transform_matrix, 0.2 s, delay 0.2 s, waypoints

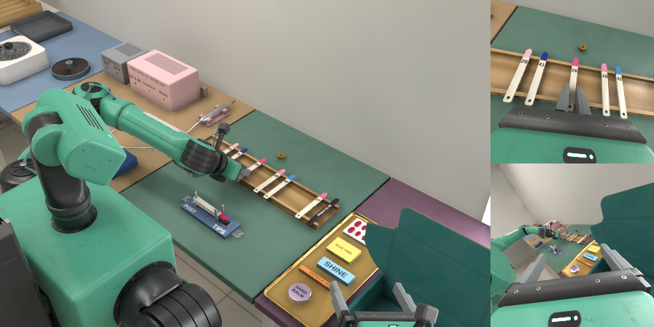R 342 -440 241, 60 79 -14, 76 -61 -22, 110. L 604 127 34, 74 -1 -67, 0 -100 1, 13. Base. Camera -228 -728 1030, 54 55 -63, 70 -72 -3
right matrix: 0.257 0.759 0.598 0.342 -0.022 -0.614 0.789 -0.440 0.966 -0.216 -0.141 0.241; gripper: 0.110
left matrix: 0.673 0.003 0.739 0.604 0.012 -1.000 -0.007 0.127 0.739 0.014 -0.673 0.034; gripper: 0.013
base: 0.000 0.000 0.000

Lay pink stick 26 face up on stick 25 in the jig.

right matrix: 0.256 0.760 0.598 0.343 -0.021 -0.614 0.789 -0.439 0.966 -0.215 -0.141 0.241
left matrix: 0.657 -0.240 0.715 0.592 -0.153 -0.971 -0.185 0.124 0.738 0.012 -0.674 0.076; gripper: 0.009
